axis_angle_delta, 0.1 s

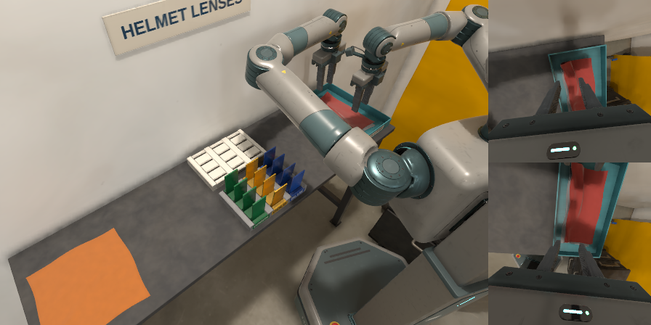R 488 1 140, 6 -14 -99, 40 -90 15, 47. L 646 71 138, 6 -14 -99, 39 -91 16, 46. Base. Camera -247 659 829, 63 -18 -76, -26 -97 1

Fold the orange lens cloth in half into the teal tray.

right position: -0.1 0.1 2.4; rotation: 0.91 0.41 0.00 5.2
left position: 0.0 0.2 2.4; rotation: 0.91 0.41 0.00 5.2
base: 0.0 0.0 0.0
